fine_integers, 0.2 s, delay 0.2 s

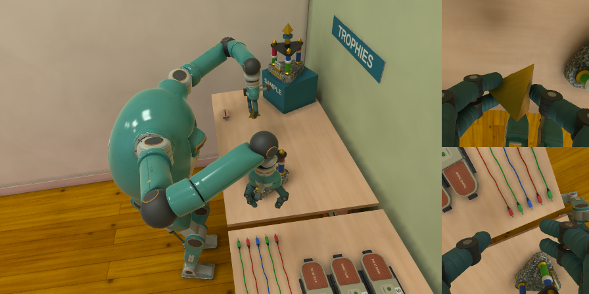R 430 -385 305, 1 1 -100, -97 22 -1, 50, tips 0 -34 146, 12 33 147, -12 33 147. L 394 203 215, 0 0 -100, 19 -98 0, 27, tips 0 22 145, 12 -21 146, -12 -23 146. Base. Camera 420 -960 1056, -13 74 -66, 99 7 -11
42966,-38463,30510,-19509,24490,-3,5025,0,-3443,14568,1151,3270,14681,-1152,3313,14686,39445,20310,21539,-31241,-2988,45,2678,0,2181,14488,1151,-2113,14630,-1152,-2300,14636,0,0,0

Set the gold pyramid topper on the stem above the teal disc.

42953,-38470,30520,-19500,24477,6,5012,0,-3455,14571,1152,3280,14674,-1152,3323,14679,40148,10585,24906,-30815,-5902,57,1166,0,1298,14202,1151,-1523,14438,-1151,-1500,14437,25,-17,-1
